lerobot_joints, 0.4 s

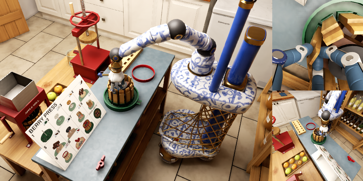R joints -62 47 -31 83 32 54 111, 461 390 150, 2 10 -99, 1 -100 -10, 8, tips 0 -17 148, 6 5 147, -8 5 146. Torso joints 580. Base. Camera -34 1184 1164, 28 -61 -74, -90 -43 1
{"j1.pos": -62.2, "j2.pos": 46.8, "j3.pos": -30.9, "j4.pos": 83.1, "j5.pos": 32.3, "j6.pos": 54.3, "j7.pos": 111.3, "grip.pos": 5, "thumb_x.pos": 0.0, "thumb_y.pos": -17.1, "thumb_z.pos": 147.7, "index_x.pos": 6.5, "index_y.pos": 5.0, "index_z.pos": 146.5, "middle_x.pos": -8.5, "middle_y.pos": 5.3, "middle_z.pos": 146.1, "t1.pos": 579.5, "forward.pos": 0.0, "left.pos": 0.0, "turn_left.pos": 0.0}

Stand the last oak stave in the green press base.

{"j1.pos": -62.2, "j2.pos": 46.8, "j3.pos": -30.9, "j4.pos": 83.2, "j5.pos": 32.4, "j6.pos": 54.1, "j7.pos": 111.2, "grip.pos": 19, "thumb_x.pos": 0.0, "thumb_y.pos": -24.4, "thumb_z.pos": 146.5, "index_x.pos": 17.8, "index_y.pos": 10.4, "index_z.pos": 146.4, "middle_x.pos": -17.8, "middle_y.pos": 9.7, "middle_z.pos": 146.0, "t1.pos": 579.6, "forward.pos": 0.0, "left.pos": -0.1, "turn_left.pos": 0.0}
